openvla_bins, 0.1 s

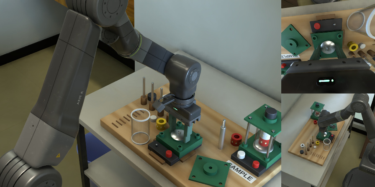R 117 120 1301, 0 81 59, -66 -45 60, 49. Base. Camera 946, 0 -80 -59

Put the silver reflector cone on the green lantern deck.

128 128 128 128 128 128 139 128 128 128
